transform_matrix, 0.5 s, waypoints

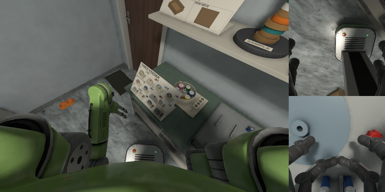R 102 -632 65, -1 3 -100, 71 70 1, 66, tips 19 -41 146, 18 41 146, -18 8 142, -18 -6 141. L 325 211 180, 0 0 -100, 0 -100 0, 126, tips 18 74 147, 18 -74 147, -18 -74 147, -18 74 147. Base. Camera 100 2 786, 53 3 -85, 6 -100 0
right matrix: -0.701 0.713 -0.012 0.102 0.712 0.701 0.028 -0.632 0.028 0.011 -1.000 0.065; gripper: 0.066; thumb: 0.019 -0.041 0.146; index: 0.018 0.041 0.146; middle: -0.018 0.008 0.142; ring: -0.018 -0.006 0.141
left matrix: 1.000 0.000 -0.001 0.325 0.000 -1.000 0.001 0.211 -0.001 -0.001 -1.000 0.180; gripper: 0.126; thumb: 0.018 0.074 0.147; index: 0.018 -0.074 0.147; middle: -0.018 -0.074 0.147; ring: -0.018 0.074 0.147
base: 0.000 0.000 0.000

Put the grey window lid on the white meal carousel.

right matrix: -0.724 0.689 -0.002 0.040 0.689 0.724 0.000 -0.675 0.001 -0.002 -1.000 0.054; thumb: 0.019 -0.042 0.146; middle: -0.018 0.005 0.141; ring: -0.018 -0.004 0.140
left matrix: 1.000 0.000 -0.002 0.324 0.000 -1.000 0.001 0.211 -0.002 -0.001 -1.000 0.181
